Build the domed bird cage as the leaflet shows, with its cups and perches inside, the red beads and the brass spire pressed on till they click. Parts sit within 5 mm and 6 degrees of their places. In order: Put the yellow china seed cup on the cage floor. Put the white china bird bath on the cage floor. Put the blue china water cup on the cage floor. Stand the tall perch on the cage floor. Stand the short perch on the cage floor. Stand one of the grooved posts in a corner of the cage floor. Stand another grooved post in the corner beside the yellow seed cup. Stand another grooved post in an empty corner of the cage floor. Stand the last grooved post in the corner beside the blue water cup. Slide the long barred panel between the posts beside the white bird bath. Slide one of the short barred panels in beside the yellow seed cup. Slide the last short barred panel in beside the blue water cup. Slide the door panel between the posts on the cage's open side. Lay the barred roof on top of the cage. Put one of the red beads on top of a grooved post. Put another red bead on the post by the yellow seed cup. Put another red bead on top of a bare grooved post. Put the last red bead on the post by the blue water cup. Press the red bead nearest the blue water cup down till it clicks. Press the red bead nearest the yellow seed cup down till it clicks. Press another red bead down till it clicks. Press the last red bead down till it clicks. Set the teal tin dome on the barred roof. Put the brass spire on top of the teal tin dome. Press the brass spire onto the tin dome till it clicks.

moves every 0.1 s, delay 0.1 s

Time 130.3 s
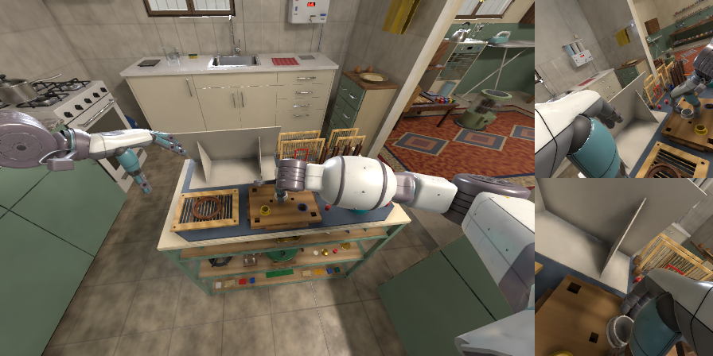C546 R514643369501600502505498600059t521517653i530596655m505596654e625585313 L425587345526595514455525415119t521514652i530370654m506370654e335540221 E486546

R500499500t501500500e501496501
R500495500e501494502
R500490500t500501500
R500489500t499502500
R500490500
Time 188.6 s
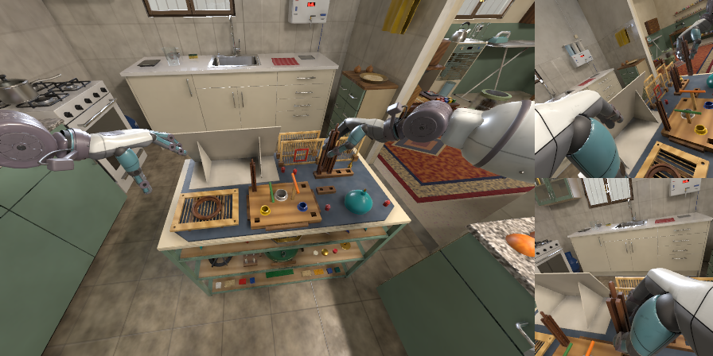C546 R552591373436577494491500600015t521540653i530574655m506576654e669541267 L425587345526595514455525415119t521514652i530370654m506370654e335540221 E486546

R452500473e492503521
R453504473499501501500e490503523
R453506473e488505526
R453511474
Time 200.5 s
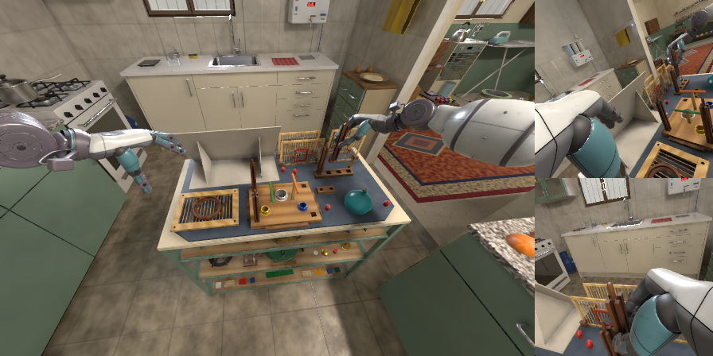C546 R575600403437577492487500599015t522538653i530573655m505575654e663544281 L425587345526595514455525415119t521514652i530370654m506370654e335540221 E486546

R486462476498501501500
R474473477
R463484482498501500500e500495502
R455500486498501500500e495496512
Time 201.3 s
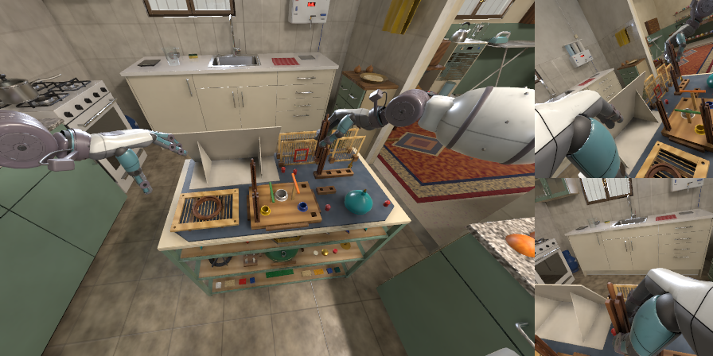C546 R549593388436577491491504599015t522538653i530573655m505575654e664541280 L425587345526595514455525415119t521514652i530370654m506370654e335540221 E486546

R483545489
R489547492
R494544496
R497534498e496506507
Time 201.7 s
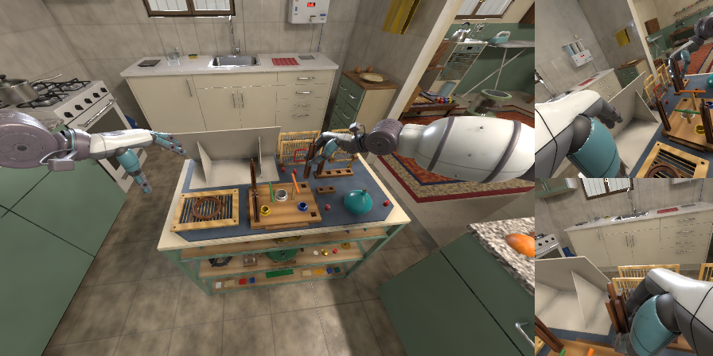C546 R542613384436576491491504600015t522538653i530573655m505575654e661546284 L425587345526596514455525415119t521514652i530370654m506370654e335540221 E486546

R499523499
R500511500
hold
hold
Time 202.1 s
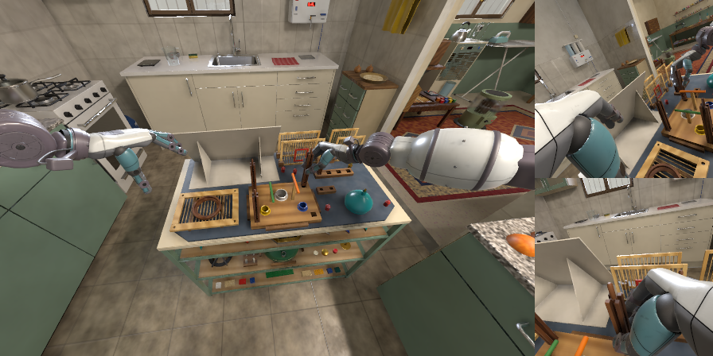C546 R542621384436576491491504600015t522538653i530573655m505575654e660547286 L425586345526595514455525415119t521514652i530370654m506370654e335540221 E486546

hold
R501504500
R501507499501501499500
R501509499
R500508500500500500500
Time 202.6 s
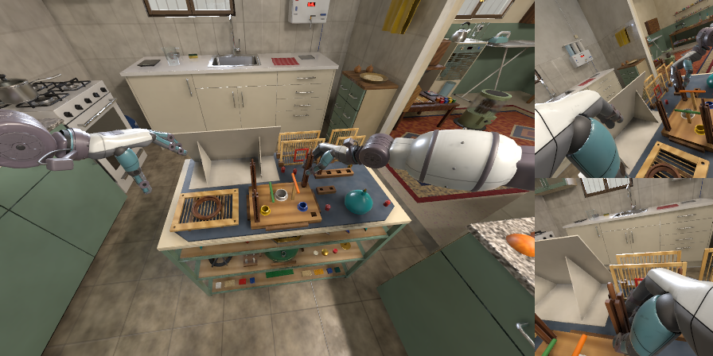C546 R542622384436576492492503600015t522538653i530573655m505575654e660548286 L425587345526595514455525415119t521514652i530370654m506370654e335540221 E486546

hold
Rt503517495i499487496m501495498
hold
hold
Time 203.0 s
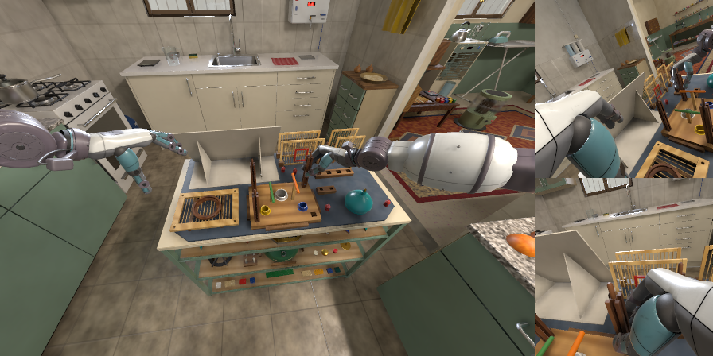C546 R542624384436576492492503600015t522538653i530573655m506575654e659548287 L425587345526595514455525415119t521514652i530370654m506370654e335540221 E486546

R500504500
R500508500
R500510500
R500508500
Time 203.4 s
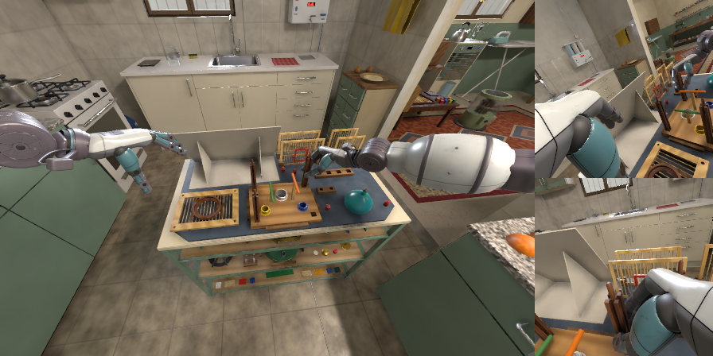C546 R542626384436576492492503600015t522538653i530572655m506575654e659549287 L425587345526595514455525415119t521514652i530370654m506370654e335540221 E486546

R500504500
hold
hold
Rt501508498i499494498m500498499
Rt501500500i500499500m500499500
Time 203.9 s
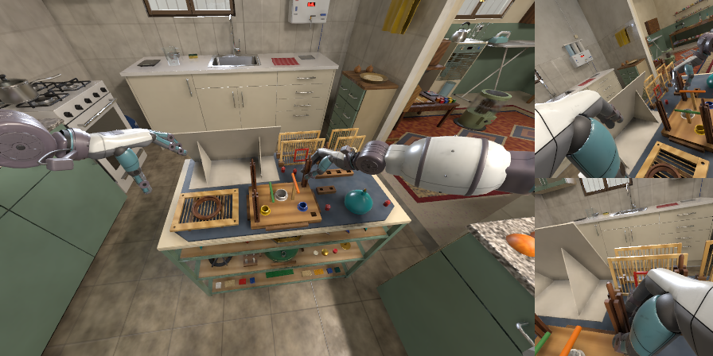C546 R542628384436576492492503600015t522538653i530572655m506575654e659550288 L425587345526595514455525415119t521514652i530370654m506370654e335540221 E486546

Rt500499500i500501500m500501500
R500501499
Rt500500499i500501500m500502500
R500500500t500499500i500501500
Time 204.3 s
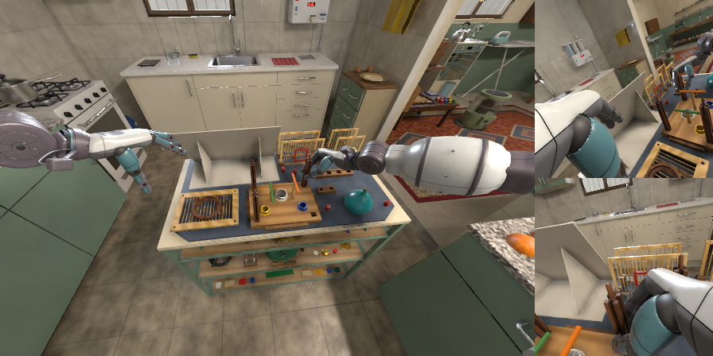C546 R542628384436576492492503600019t522536653i530574656m506576654e659550288 L425587345526595514455525415119t521514652i530370654m506370654e335540221 E486546

Rt500496500i500505500m500505500
Rt500493500i500511499m500507500
Rt499495500m500506500
Rt499498500i500505499
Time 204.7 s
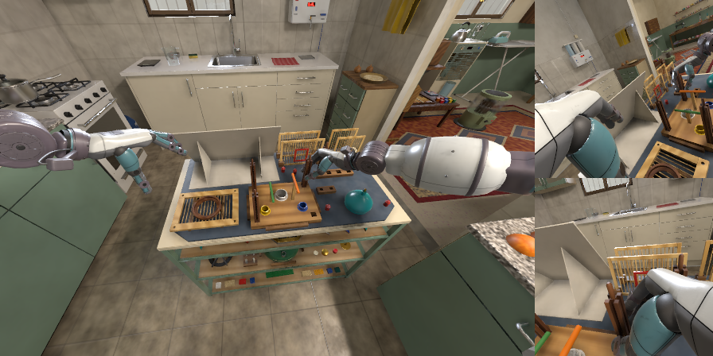C546 R542628384436576492492503600028t522532653i530579655m506581654e659550288 L425587345526595514455525415119t521514652i530370654m506370654e335540221 E486546

Rt500501500
Rt500502500
hold
hold
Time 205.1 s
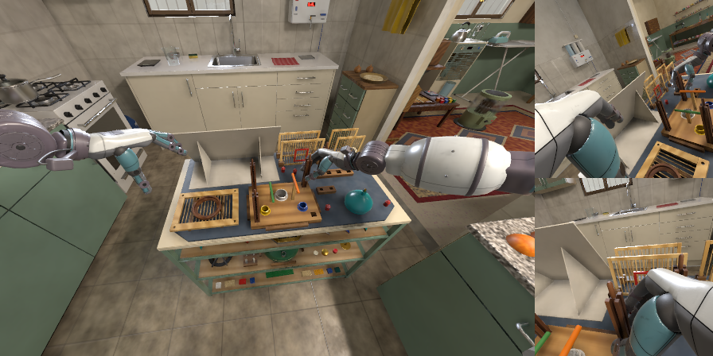C546 R542628384436576492492503600033t522531653i530584654m506584655e659550288 L425587345526595514455525415119t521514652i530370654m506370654e335540221 E486546

hold
hold
hold
hold
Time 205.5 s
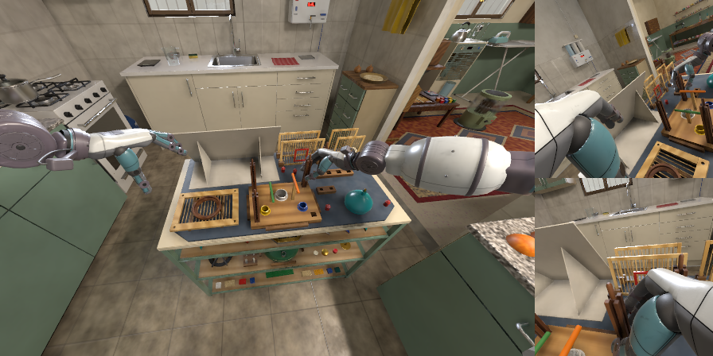C546 R542628384436576492492503600032t522532653i530584654m506584655e659550288 L425587345526595514455525415119t521514652i530370654m506370654e335540221 E486546

R505491501t500499500i500501500m500501500
R511481501
R514474501501500500500m500501500
R514471501
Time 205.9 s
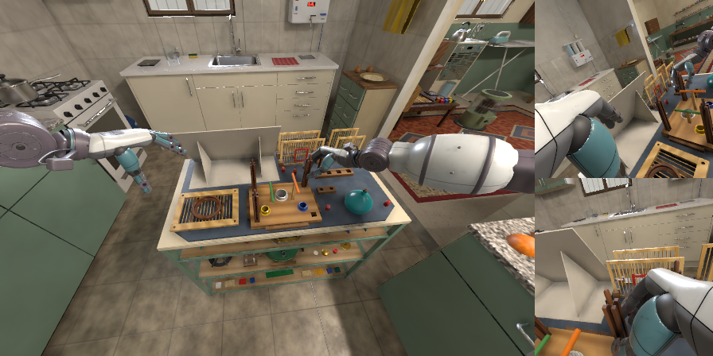C546 R544624384436576492492503600033t522531653i530585654m506585655e660548285 L425587345526595514455525415119t521514652i530370654m506370654e335540220 E486546

R513465501
R512460502
R515456507
R519456514
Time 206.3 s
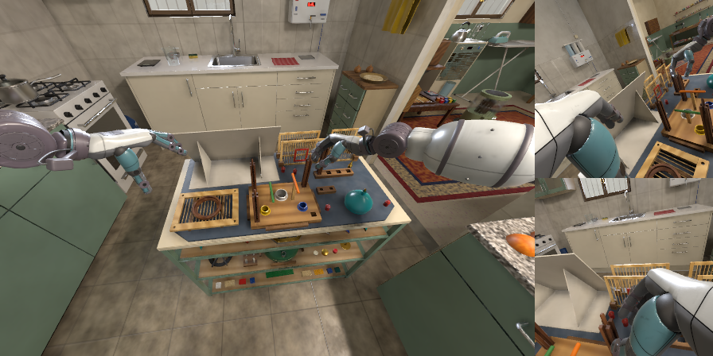C546 R550610385436577493492502600034t522531653i530585654m506585655e664544279 L425587345526595514455525415119t521514652i530370654m506370654e335540221 E486546

R524466525e500491501
R528478535
R531495537
R533513532501499500500
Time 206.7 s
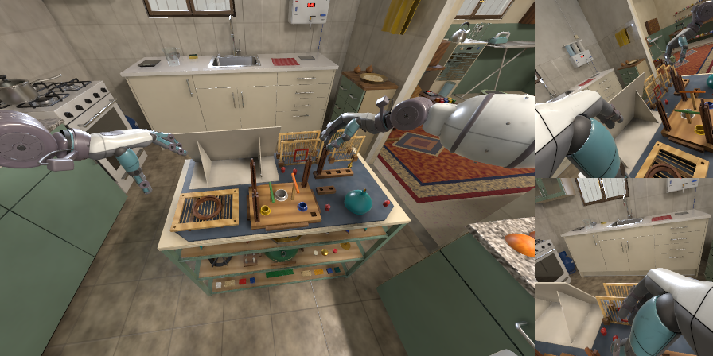C546 R560595395436576493492502600034t522531653i530585654m506585655e664541280 L425587345526595515455525415119t521514652i530370654m506370654e335540221 E486546

R530529523502498500500
R523541514502498500500
R508546506502498500500
R495543502502499499500
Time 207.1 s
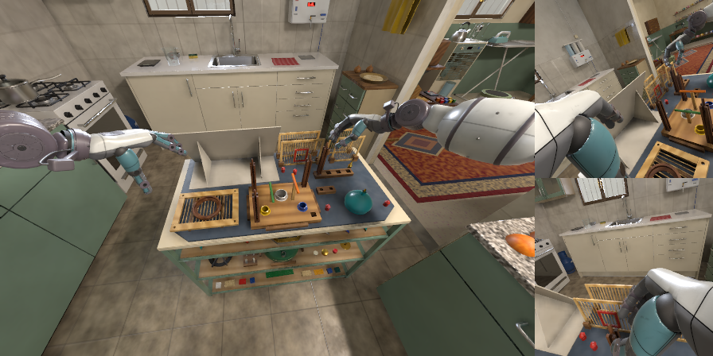C546 R572606405436576492489501599034t522531653i530585654m506585655e662545283 L425587345526596514455525415119t521514652i530370654m506370654e335540221 E486546

R488533500e494506510
R489522499e495501509
R493510499e498502503
Re499501502
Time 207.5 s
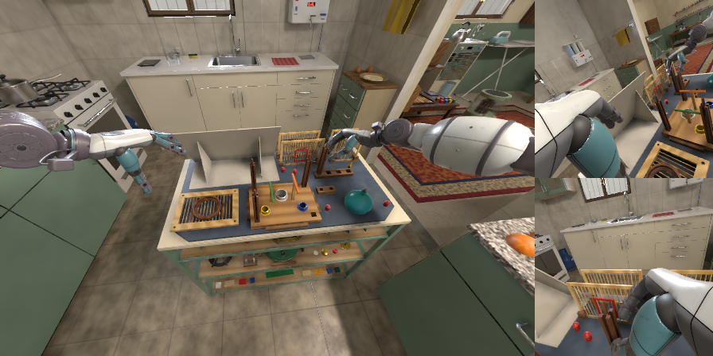C546 R569620405436577492488500599034t522531653i530585654m506585655e660548287 L425587345526596514455525415119t521514652i530370654m506370654e335540221 E486546

hold
hold
R495509499
R490518498500499500500
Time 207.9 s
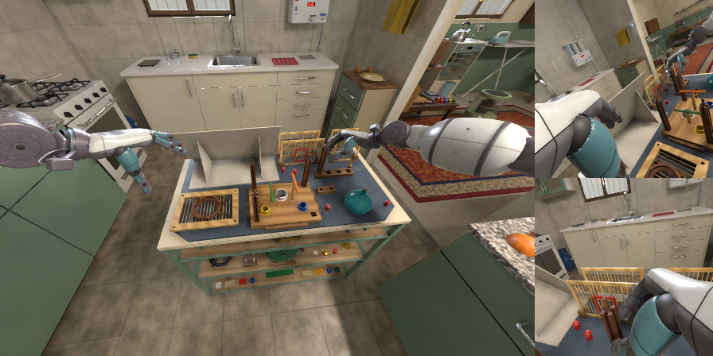C546 R568621405437577493488500599034t522531653i530585654m506585655e659548287 L425586345526595514455525415119t521514652i530370654m506370654e335540221 E486546

R488520498
R491517499
R495510499
hold
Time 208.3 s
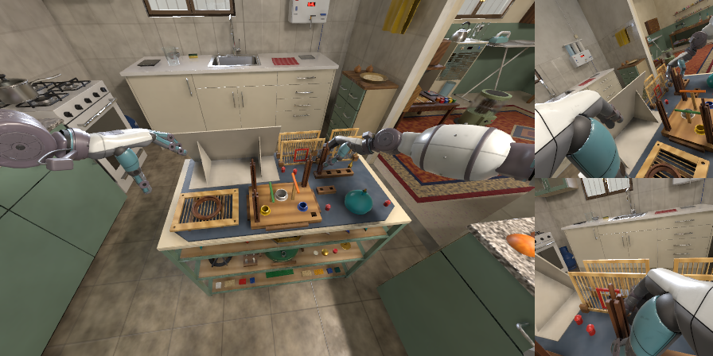C546 R564628404437577492487500599034t522531653i530585654m506585655e657550290 L425587345526596514455525415119t521514652i530370654m506370654e335540220 E486546

hold
R500500500
Rt500502500i500499500m500498500
Rt500505500i500496500m500495500
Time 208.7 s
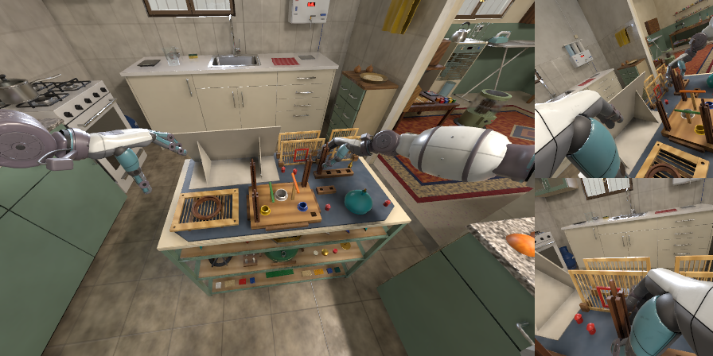C546 R564629404437577492487500599034t522531653i530585654m506585655e657551290 L425586345526595514455525415119t521514652i530370654m506370654e335540221 E486546

Rt500505500m500495500
Rt500505500i500496500m500495500
Rt500504500i500496500m500495500
Rt500504500i500496500m500495500
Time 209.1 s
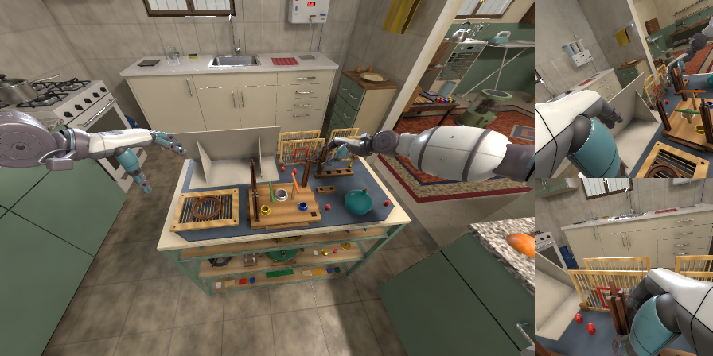C546 R564629404437577492487500599023t522537653i530581654m506579655e657551290 L425587345526595514455525415119t521514652i530370654m506370654e335540221 E486546

Rt499504500i500496500m500495500
Rt499500500i500496500m500499500
Ri500495500
Rt500504499i500499500m500498499
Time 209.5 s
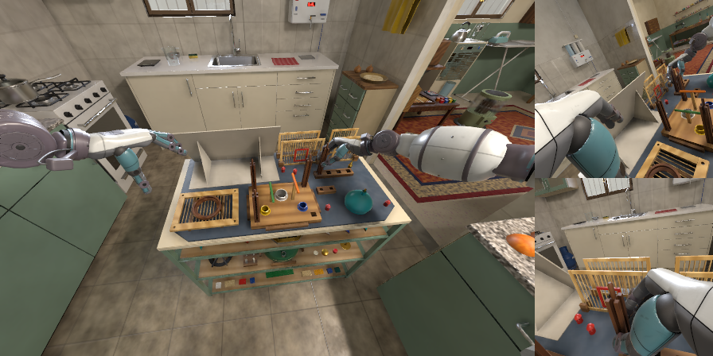C546 R564629404437577492487500599018t521538654i530576655m506576655e657551290 L425587345526595514455525415119t521514652i530370654m506370654e335540221 E486546

Rt501511498i500497499m500496499
Rt501516496i499494498m500494498
R500499500t501516495i499491497m500493497
R500492500t501516495i499490497m500492497
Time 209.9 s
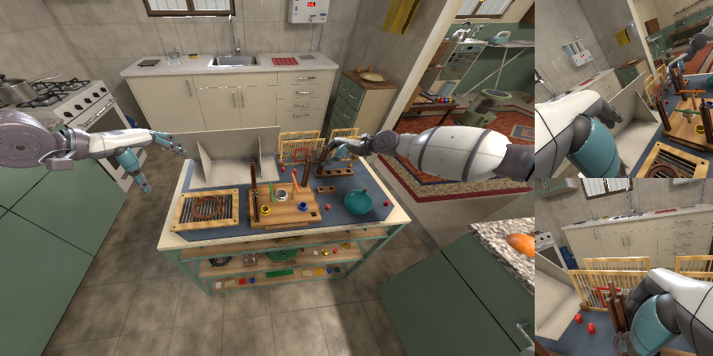C546 R564629404437577492487500599015t522540653i530576655m506576655e657551290 L425587345526595514455525415119t521514652i530370654m506370654e335540221 E486546

R500485500
R500482500
R500484500
R500490500
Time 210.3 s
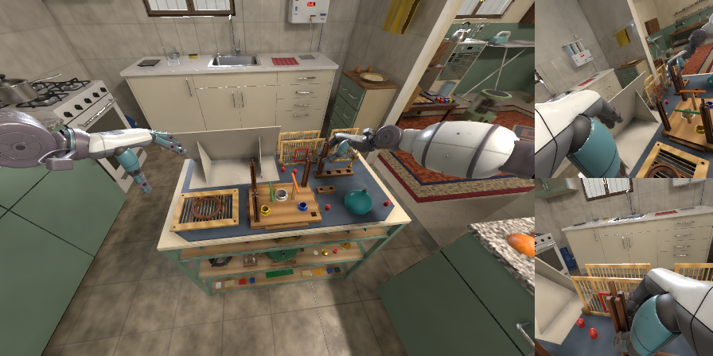C546 R564623404437577492487499599014t521540653i529576655m505575655e658549289 L425586345526595514455525415119t521514652i530370654m506370654e335540221 E486546

hold
R500500500
hold
R500499499
R498491496
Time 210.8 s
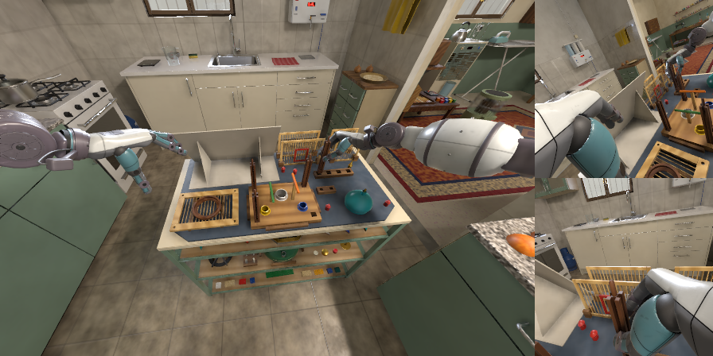C546 R564621404437577492487500599014t521540653i529576655m505575655e658548289 L425587345526595514455525415119t521514652i530370654m506370654e335540221 E486546

R497482490
R494477478
R490477466
R487479458
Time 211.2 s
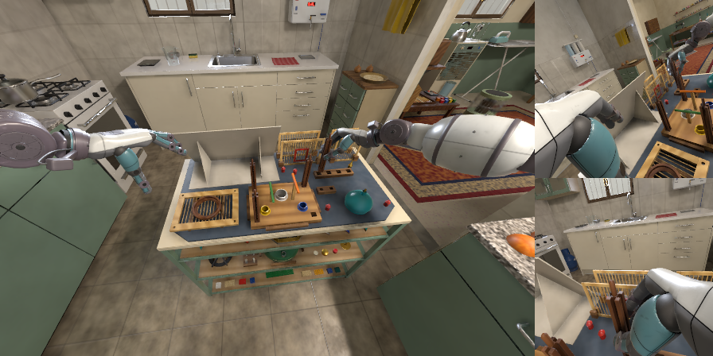C546 R562614397437577492487499599014t521540653i529576655m505575655e661546284 L425587345526595514455525415119t521514652i530370654m506370654e335540220 E486546

R486484454500499501500
R486490452
R486495451500498501500
R485500451
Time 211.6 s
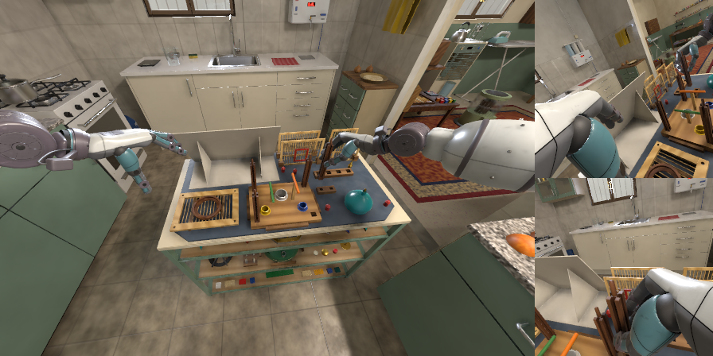C546 R556608378437577493487498599014t521540653i529576655m505575655e667543272 L425587345526595514455525415119t521514652i530370654m506370654e335540221 E486546

R485504452500498500500
R485508452500498500500
R486512454
R488517461500499501500
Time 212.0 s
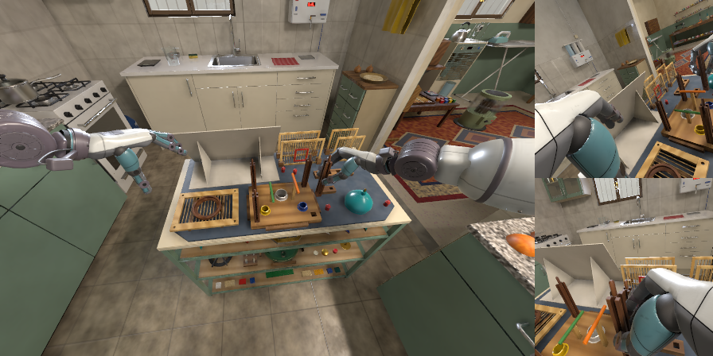C546 R550610357437577492485498599014t521540653i529576655m505575655e671541262 L425587345526595514455525415119t521514652i530370654m506370654e335540221 E486546

R491521471
R495522484
R498519495499499500500
R500512500
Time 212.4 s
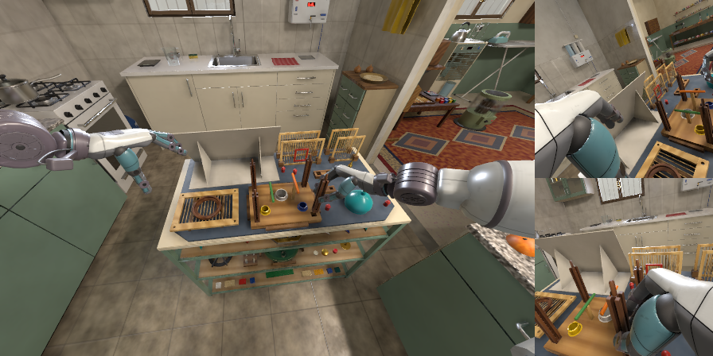C546 R547619346436577492484497599014t521540653i529576655m505575655e672541258 L425586345526595514455525415119t521514652i530370654m506370654e335540221 E486546

Rt500515495
hold
hold
R499503499
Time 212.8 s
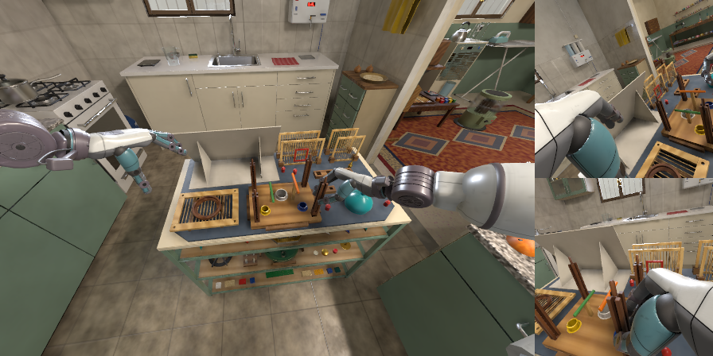C546 R547621346436577491484498599014t521540653i529575655m505575655e671541259 L425586345526595514455525415119t521514652i530370654m506370654e335540221 E486546

R499507499500499500500
R500509500
R500508500
hold
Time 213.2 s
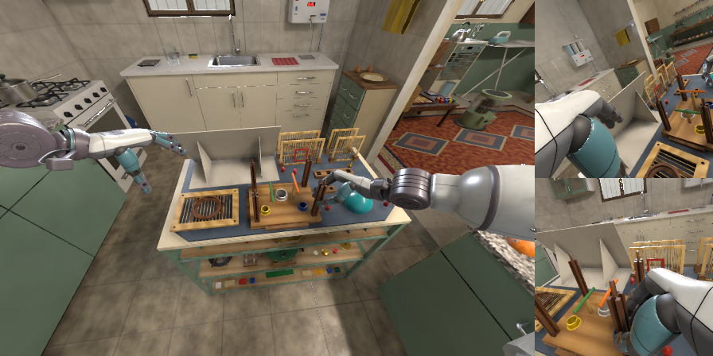C546 R547623346436577490483498598014t521540653i529575655m505575655e671542260 L425587345526595514455525415119t521514652i530370654m506370654e335540221 E486546

R500501500
hold
hold
R501504500
R501508500500501501500
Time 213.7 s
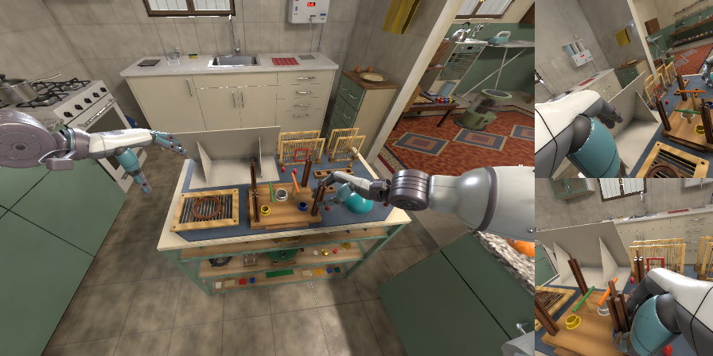C546 R547624346436577491483498598014t521540653i529575655m505575655e671542261 L425587345526595514455525415119t521514652i530370654m506370654e335540221 E486546

R500510500
R500508500
R500504500
hold
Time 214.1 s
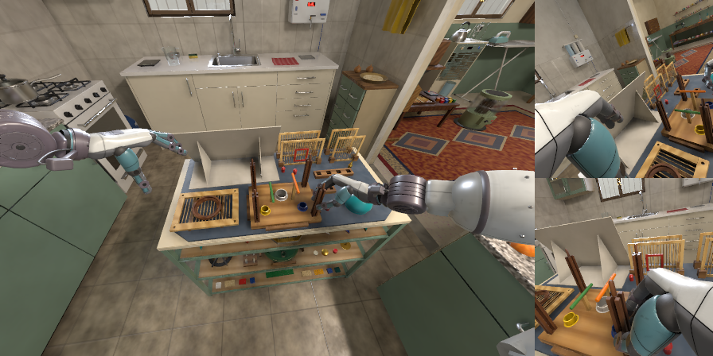C546 R547628346436576491484498599014t521540653i529575655m505575655e671543262 L425587345526595514455525415119t521514652i530370654m506370654e335540221 E486546

hold
Rt500508498i500495498m500496499
Rt501500500i500499500m500499500
Rt500499500i500501500m500501500
hold
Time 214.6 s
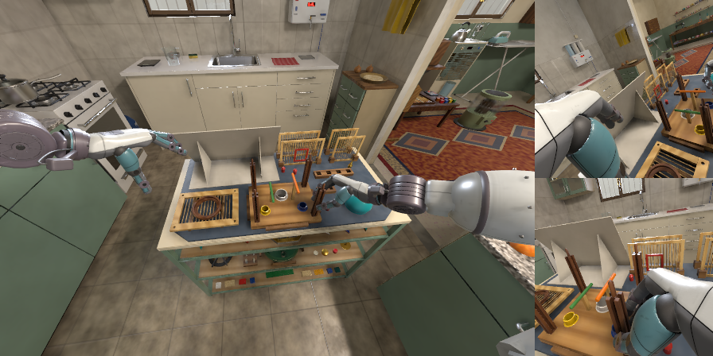C546 R547628346436576491484498599017t522539653i529576655m505575655e671543262 L425587345526595514455525415119t521514652i530370654m506370654e335540221 E486546

Rt499500500i500501500m500501500
Rt500499500i500501500m500502500
Rt500495500i500505500m500506500
Rt500492500i500507500m500508500
Rt500495500
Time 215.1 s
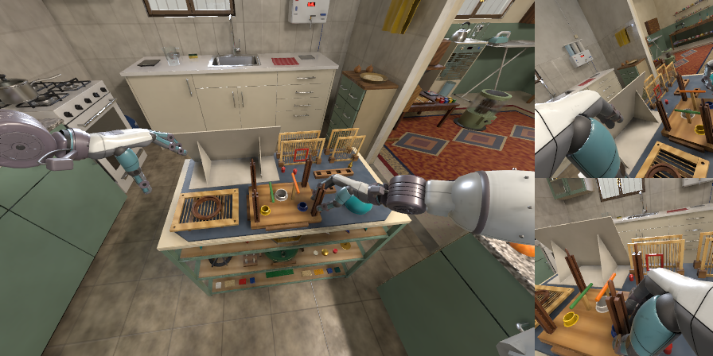C546 R547628346436576491484498599025t521535653i529580655m505580655e671543262 L425587345526595514455525415119t521514652i530370654m506370654e335540221 E486546

Rm500503499
hold
hold
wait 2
R505491501t500501500i501499500m501499500
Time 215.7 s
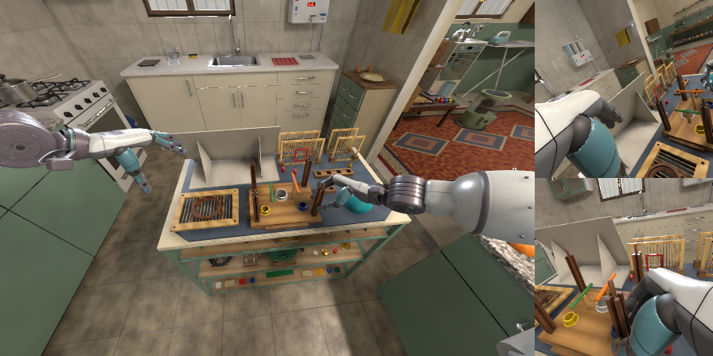C546 R547628346436576491484498599033t521531653i529584655m505585654e671543262 L425587345526595514455525415119t521514652i530370654m506370654e335540221 E486546

R512481502
R516473504
R517469507500500499500
R517467519500500495500
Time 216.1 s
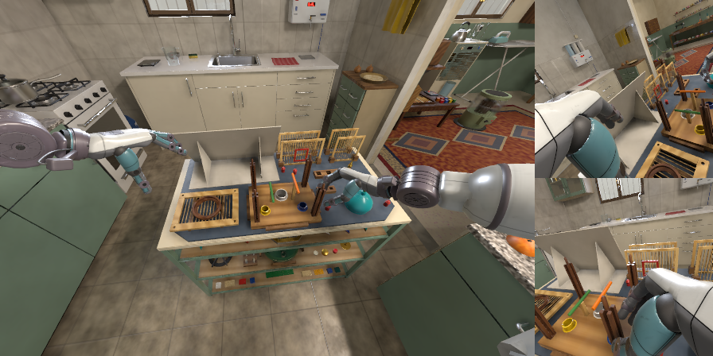C546 R552619348436576491484498599031t521532653i530583655m506584654e672540257 L425586345526595514455525415119t521514652i530370654m506370654e335540221 E486546

R515468532501500492500
R509473543501500490500
R503479550501501489500
R497481553501501489500
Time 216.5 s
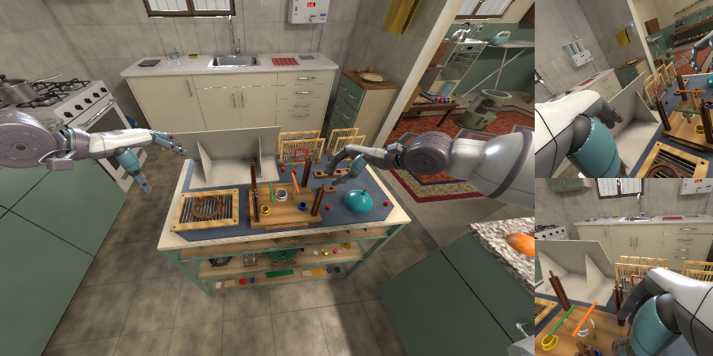C546 R558607362446584492484499599031t521532653i530583655m506584654e672539258 L425587345526595514455525415119t521514652i530370654m506370654e335540221 E486546

R494482553502501488500
R491483553502501487500e479507550
R489484553502502487500e475504552
R487484553503502487500e472500552
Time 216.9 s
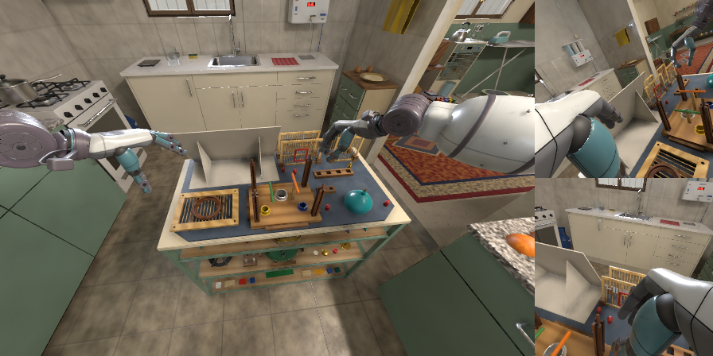C546 R555600385460592494485500599031t521532653i530583655m506584654e664543278 L425587345526596514455525415119t521514652i530370654m506370654e334540221 E486546

R486486552503501486500
R485487553503501486500
R484490554503501487500
R484494554503501488500
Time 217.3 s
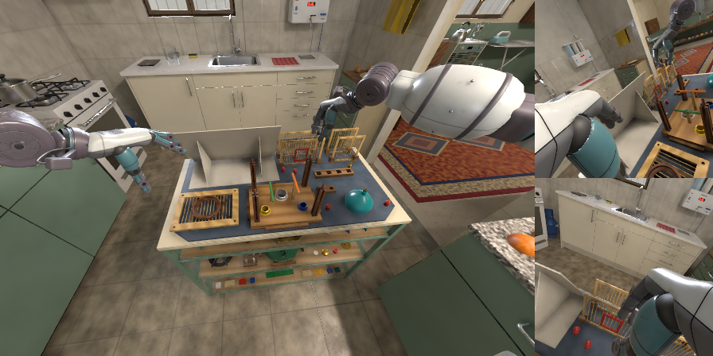C546 R550593407478598497486500599031t521532653i530583655m506584654e651543299 L425586345526596514455525415119t521514652i530370654m506370654e335539221 E486546

R483499554502501488500e457497544
R482505553502501488500e454496543
R482511552503501489500e454498538
R484521545503501492500e459505531
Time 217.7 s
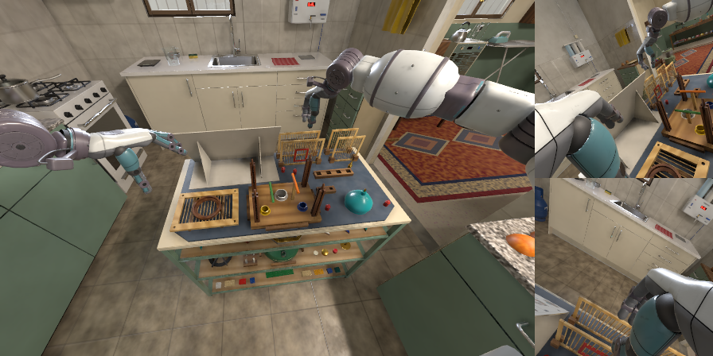C546 R544594430494600498487501599031t521532653i530583655m506584654e633542319 L425587345526596514455525414119t521514652i530370654m506370654e335539221 E486546

R487523538503501496500e467507523
R494528522502501498500
R499523509
R501514502
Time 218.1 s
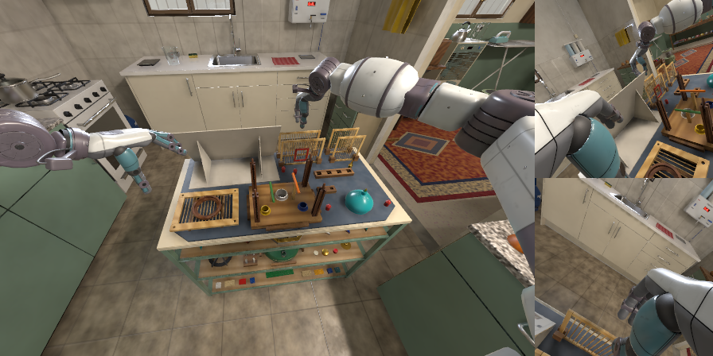C546 R539603442500600499488501599031t521532653i530583655m506584654e619545329 L425586344526596514455525414119t521514652i530370654m506370654e335539220 E486546

hold
hold
hold
hold
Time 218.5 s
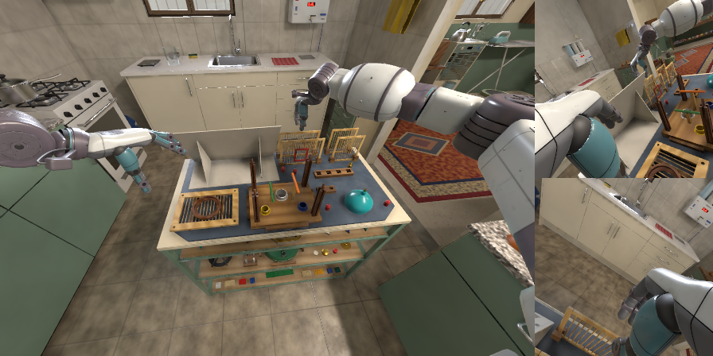C546 R539605443500600500488500599031t521532653i530583655m506584654e619546329 L425586344526595514455525415119t521514652i530370654m506370654e335539221 E486546

hold
R501500500
R501500500
hold
